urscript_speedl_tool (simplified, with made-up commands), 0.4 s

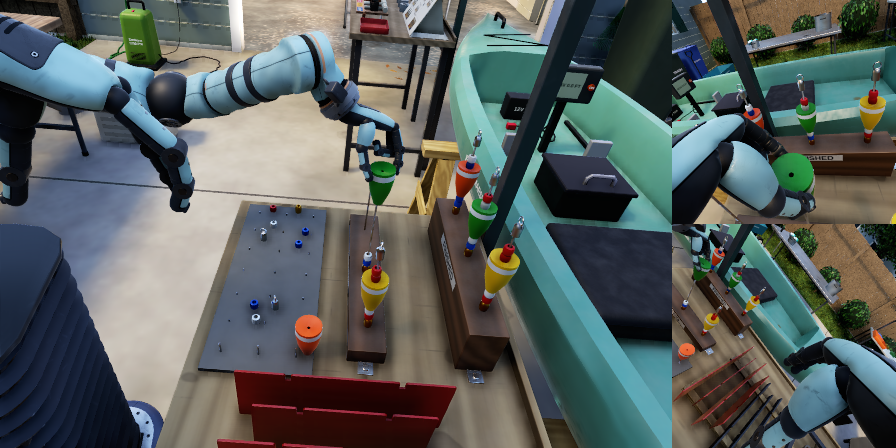R -141 170 230, 0 100 0, 99 0 14, 81, tips 13 -10 103, 18 89 104, 3 90 105. L 104 364 587, 23 87 -44, -88 0 -47, 25, tips 12 -10 105, 13 -60 105, 5 -37 56. Base. Camera 616, 5 63 77, 100 -7 0

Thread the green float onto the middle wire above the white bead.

right: speedl(in_tool([0.001, -0.001, -0.001, 0.00, 0.00, 0.00]), a=5)
right: rq_move(0)
right: set_thumb([0.000, 0.000, 0.000])
right: set_index([0.000, 0.000, 0.000])
right: set_middle([0.000, 0.000, 0.000])
left: speedl(in_tool([-0.057, -0.001, 0.096, 0.00, 0.00, 0.00]), a=5)
left: rq_move(222)
left: set_thumb([0.000, 0.000, 0.000])
left: set_index([0.000, 0.000, 0.000])
left: set_middle([0.000, 0.000, 0.000])
set_base([0.000, 0.000, 0.000])
